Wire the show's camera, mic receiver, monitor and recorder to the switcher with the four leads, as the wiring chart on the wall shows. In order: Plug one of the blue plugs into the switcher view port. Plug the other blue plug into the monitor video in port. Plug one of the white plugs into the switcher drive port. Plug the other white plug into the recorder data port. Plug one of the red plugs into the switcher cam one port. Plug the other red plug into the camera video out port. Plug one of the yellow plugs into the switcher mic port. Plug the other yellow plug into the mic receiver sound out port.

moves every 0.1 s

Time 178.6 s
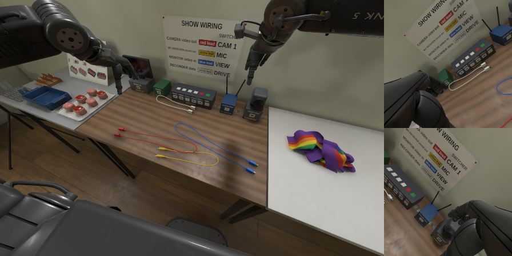C549 R548553346500600500525500597081t513490603i518589604m503590605r489590602l476588586e591506264 L445563348500600500475500403081t513510603i518411604m503410605r489410602l476412586e387524271

R501499498 L501499498
R501497498 L501497498
R501491499e500492501 L501491499e501490501
R501482499e500483501 L501482499e501481501
R500473499e499475501 L500472499e501473501
R500466498e499471500 L500465498e502469500
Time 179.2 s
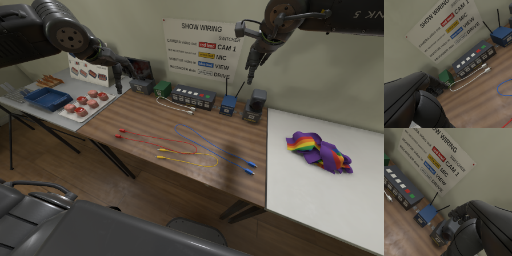C549 R548552346500600500525500597081t513490603i518589604m503590605r489590602l476588586e591506264 L445562348500600500475500403081t513510603i518411604m503410605r489410602l476412586e387523271

R501466498e499471501 L500466498e502469500
R501468498e499472501 L501468498e501469501
R501470499e500472501 L501470499e501470501
R501471499e500472501 L501470499e501470501
R501472499e500472501 L501472499e501471501
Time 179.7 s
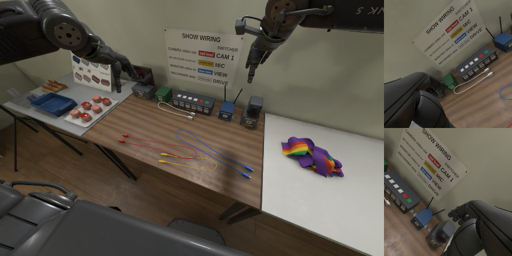C549 R548551346500600500525500597081t513490603i518589604m503590605r489590602l476588586e591506264 L445561348500600500475500403081t513510603i518411604m503410605r489410602l476412586e387523270

R501478498e501474502 L501477498e500474501
R501486498
hold
hold
hold
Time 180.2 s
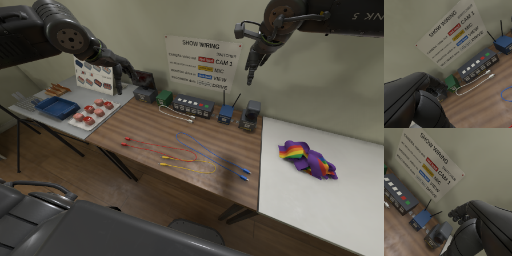C549 R548553346500600500525500597081t513490603i518589604m503590605r489590602l476588586e591506264 L445563348500600500475500403081t513510603i518411604m503410605r489410602l476412586e387524271

hold
hold
R508509492502502507500
R515519488505504514500
R520527487507505523500
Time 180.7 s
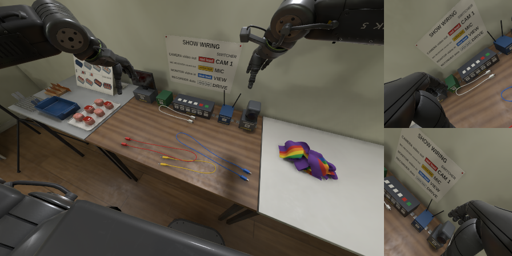C549 R550556344492600503527500596081t513490603i518589604m503590605r489590602l476588586e595508262 L445563348500600500475500403081t513510603i518411604m503410605r489410602l476412586e387524270

R519530491508506529500
R516530497509507534500
R512531502510507537500e540540484
R509531506510507539500
R509532506510507540500
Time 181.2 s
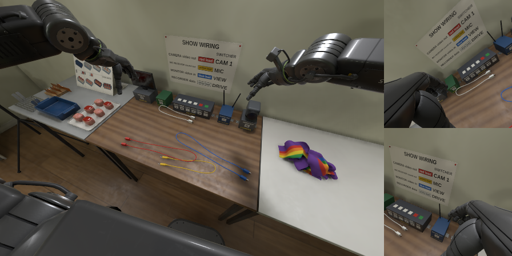C549 R553568345449585517535502594081t513490603i518589604m503590605r489590602l476588586e611521255 L445562348500600500475500403081t513510603i518411604m503410605r489410602l476412586e387524271

R511535503509507540500
R516538497509507539500
R524542484507507534500
R533544470505507527500
R539542457503506515500
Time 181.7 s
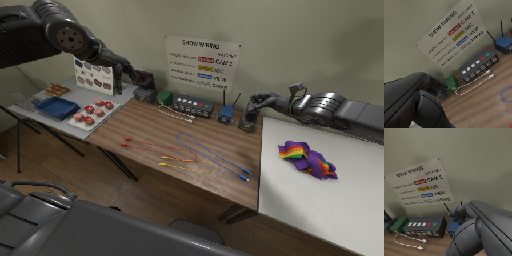C549 R560582341420552531541511590081t513490603i518589604m503590605r489590602l476588586e624543245 L445563348500600500475500403081t513510603i518411604m503410605r489410602l476412586e387524270

R541537449500505505500
R541531444499503496500
R541528443497502491500
R540526442496501487500
R540525442495501485500
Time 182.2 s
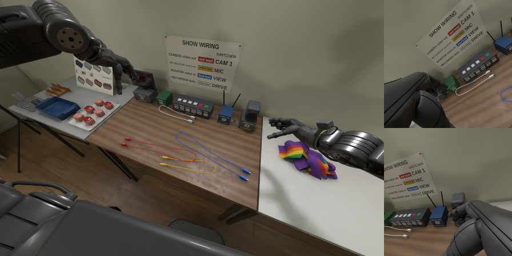C549 R577594321425557534547509588081t513490603i518589604m503590605r489590602l476588586e630552221 L445562348500600500475500403081t513510603i518411604m503410605r489410602l476412586e387524271

R540524442495500483500
R539525442495500483500
R538525445496499485500
R535526450496499487500
R531524458497499490500
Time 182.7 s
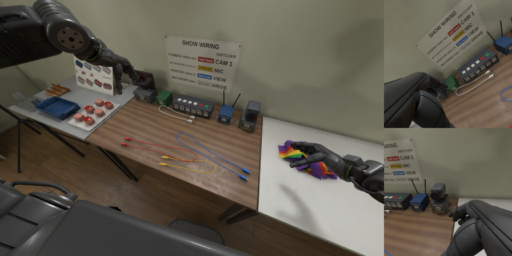C549 R591604301437571531549505587081t513490603i518589604m503590605r489590602l476588586e627559196 L445562348500600500475500403081t513510603i518411604m503410605r489410602l476412586e387524271

R526522466
R517515478498500496500
R509509488
hold
R501501498
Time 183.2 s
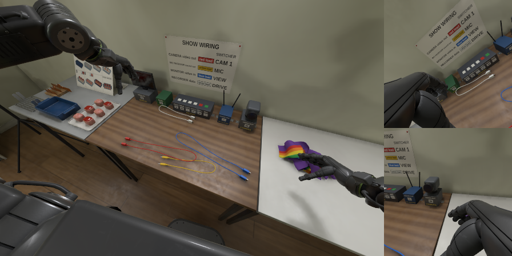C549 R598610293442576529549504587081t513490603i518589604m503590605r489590602l476588586e624560187 L445562348500600500475500403081t513510603i518411604m503410605r489410602l476412586e387523271

hold
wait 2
L498500500500499499500
L495502502501498497500
L489505505501495494500
L483509508501491490500
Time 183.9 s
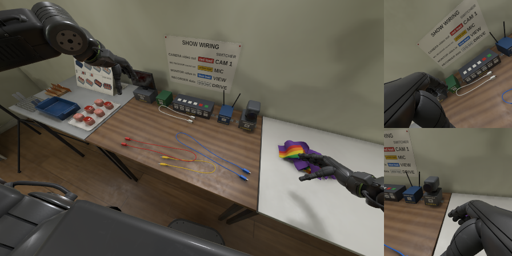C549 R598610293442576529549504587081t513490603i518589604m503590605r489590602l476588586e624560187 L444563349503600500477501403081t513510603i518411604m503410605r489410602l476412586e386525271

L477514511501488487500
L474521514501485483500
L472529516501482479500
L472538518500480476500
L476548519499478473500
